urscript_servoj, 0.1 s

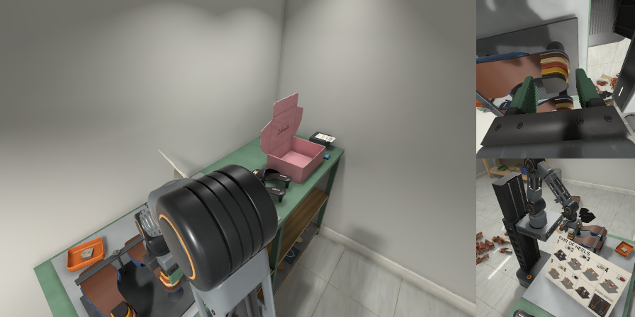R joints 9 4 132 0 44 -99, 373 -51 159, 0 0 -100, -100 1 0, 60. Torso joints 551. Base. Camera -3 98 741, 54 -65 -53, -77 -64 0
servoj([0.1611, 0.0671, 2.3076, -0.0003, 0.7664, -1.7256])
rq_move(92)
set_torso([0.551])
set_base([0.000, 0.000, 0.0000])

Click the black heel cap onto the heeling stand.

servoj([0.1646, 0.0517, 2.2958, 0.0076, 0.7999, -1.7347])
set_base([0.000, 0.000, -0.0002])
